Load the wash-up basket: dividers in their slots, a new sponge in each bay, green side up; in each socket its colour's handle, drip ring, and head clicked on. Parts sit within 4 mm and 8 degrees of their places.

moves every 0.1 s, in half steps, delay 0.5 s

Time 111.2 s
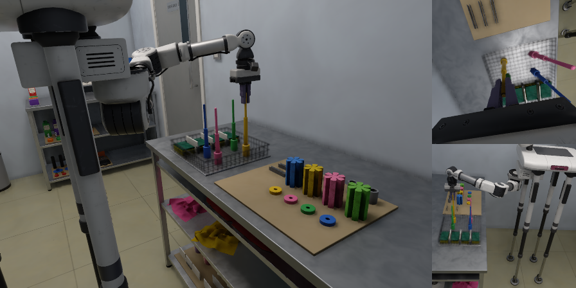C520 R526560533499600500414499449008e439515518

R498536499
R498526499500500500522
R500514500
hold
hold
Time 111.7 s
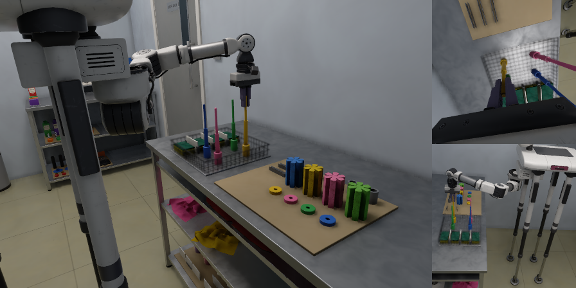C520 R526563533499600500414499449008e439517519

hold
hold
R500500500
hold
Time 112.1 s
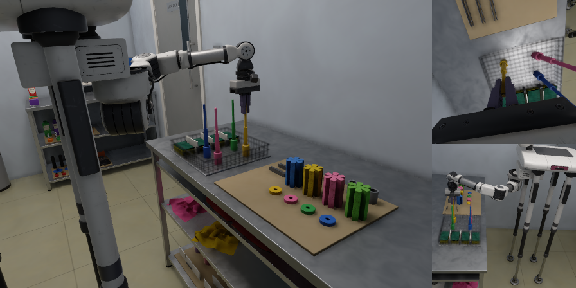C520 R526570533499600500414499449008e438520519

hold
hold
hold
R500478500
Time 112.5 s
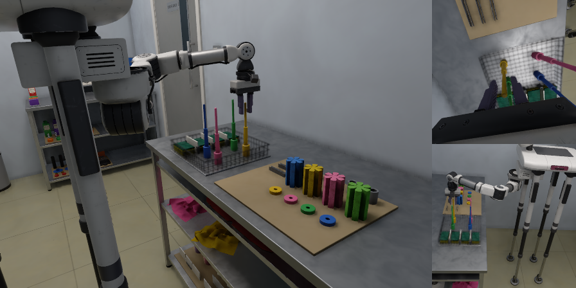C520 R526570533499600500414499449030e438520519

R501454498
R503430482
R505430463501496498528
R509456454499484493500
